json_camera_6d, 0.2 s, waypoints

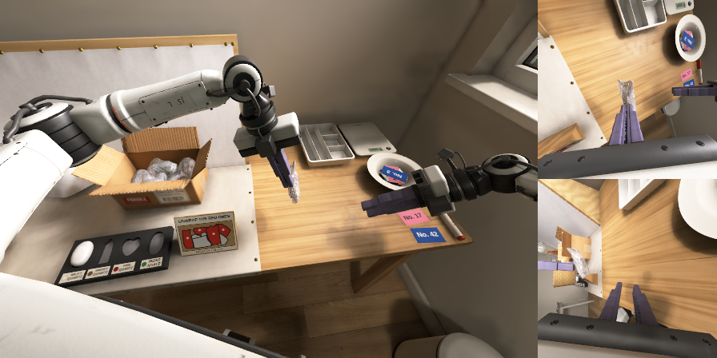R 268 80 532, -76 35 55, 64 58 51, 25. L 47 6 500, 35 66 66, 93 -17 -33, 2. Base. Head 15 48. Camera 531, 0 -67 -74
{"right": {"position": [0.268, 0.080, 0.532], "rotation": [0.139, -0.735, 0.663, 0.636, 0.579, 0.509], "gripper": 0.025}, "left": {"position": [0.047, 0.006, 0.500], "rotation": [0.103, -0.729, 0.677, 0.930, -0.172, -0.326], "gripper": 0.002}, "base": [0.000, 0.000, 0.000], "head": [0.261, 0.837]}

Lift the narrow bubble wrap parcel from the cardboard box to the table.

{"right": {"position": [0.268, 0.080, 0.532], "rotation": [0.139, -0.735, 0.664, 0.636, 0.580, 0.509], "gripper": 0.025}, "left": {"position": [0.081, 0.034, 0.519], "rotation": [0.120, -0.733, 0.669, 0.901, -0.203, -0.384], "gripper": 0.001}, "base": [0.000, 0.000, 0.000], "head": [0.261, 0.837]}
